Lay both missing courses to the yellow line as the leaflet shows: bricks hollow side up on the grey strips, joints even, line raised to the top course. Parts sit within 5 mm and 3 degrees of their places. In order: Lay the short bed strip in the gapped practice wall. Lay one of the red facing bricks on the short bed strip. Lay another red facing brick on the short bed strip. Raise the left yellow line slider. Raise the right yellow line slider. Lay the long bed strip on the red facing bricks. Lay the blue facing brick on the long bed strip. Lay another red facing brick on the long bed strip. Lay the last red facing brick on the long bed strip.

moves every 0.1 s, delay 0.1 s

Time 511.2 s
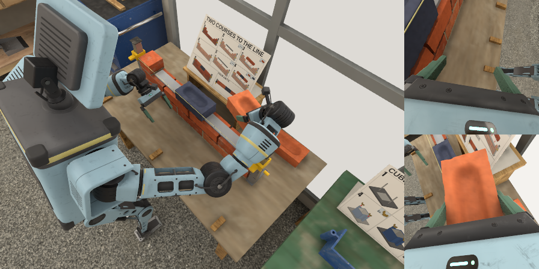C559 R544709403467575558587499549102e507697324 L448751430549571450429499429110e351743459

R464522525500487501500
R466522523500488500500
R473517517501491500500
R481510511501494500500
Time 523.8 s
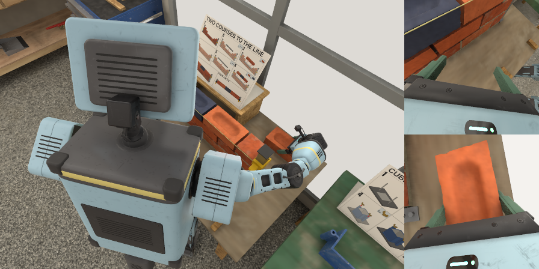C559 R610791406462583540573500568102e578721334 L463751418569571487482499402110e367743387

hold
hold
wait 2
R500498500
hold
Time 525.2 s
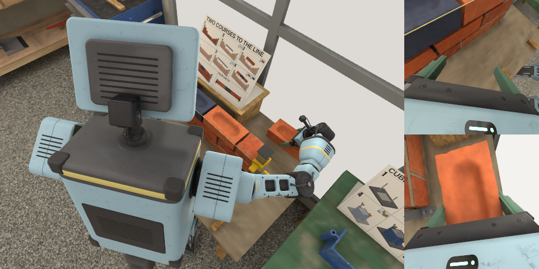C559 R610768406463584539573501568102e584716323 L463750418569571487482499402110e367743387

R494436502
R492435503
R490434503
R488436503
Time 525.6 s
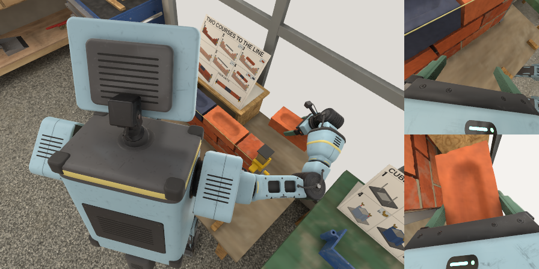C559 R606741407463584539573501568102e589706319 L463751418569571487482499402110e367743387

R485437504
R482439505e502489508
R478440506501500500500e501490511
R473443508e500490514
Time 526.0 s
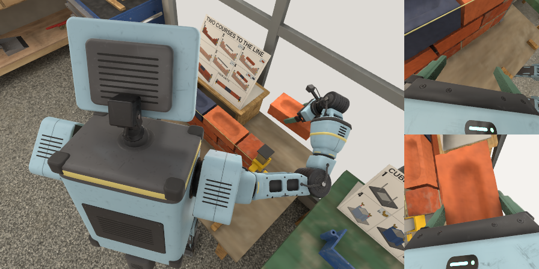C559 R599718410463584539574501568102e591700322 L463751418569571487482499402110e367743387

R469446509e499491516
R464450511e498492519
R461454512e497491521
R457457513502500500500e498487520
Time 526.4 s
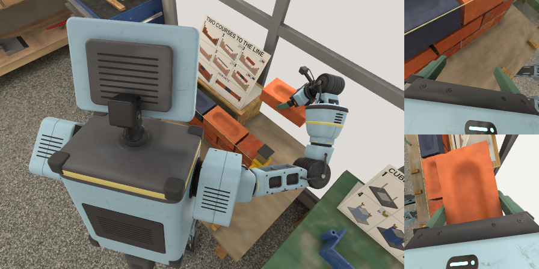C559 R586702414463584539574501568102e591697327 L463751418569571486482499402110e367743387

R456460514e496487522
R453467515501500501500e495486523
R451470518e493486526
R450477519e489492529
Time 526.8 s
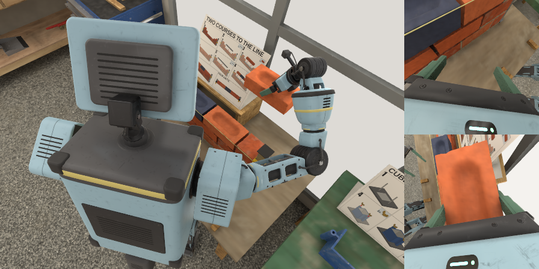C559 R567689421464584540574500567102e589692337 L463750418569571487482499402110e367743387

R449483520e485497532
R448490521e483500532
R449497522e482502531
R450503522e480504529
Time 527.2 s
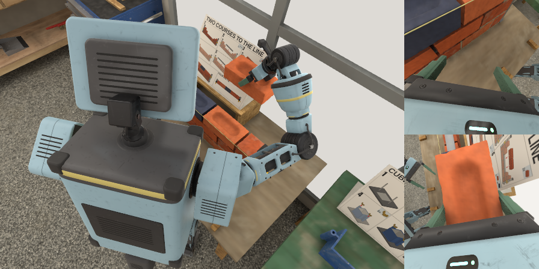C559 R543687432464584540574500567102e582691354 L463751418569571486482499402110e367743387

R451505522e478505528
R452508522e477506527
R453512522e476507526
R454513523501500500500e474506524
